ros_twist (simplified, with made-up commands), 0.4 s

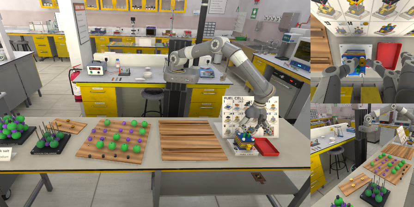R 570 491 123, 0 0 -100, -16 99 0, 16, tips 0 -21 175, 30 112 167, 0 19 177, -30 111 167. Base. Camera 1501 31 775, -86 -13 -49, -16 99 3

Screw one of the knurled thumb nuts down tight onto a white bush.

twist: {linear: {x: 0.000, y: 0.000, z: 0.000}, angular: {x: -0.01, y: -0.01, z: -0.40}}
gripper: {position: 0.001}
thumb: {thumb_x: 0.000, thumb_y: 0.000, thumb_z: 0.000}
index: {index_x: 0.000, index_y: -0.022, index_z: 0.014}
middle: {middle_x: 0.000, middle_y: 0.000, middle_z: 0.000}
ring: {ring_x: 0.000, ring_y: -0.023, ring_z: 0.015}
cmd_vel: {linear: {x: -0.001, y: 0.000}, angular: {z: 0.002}}
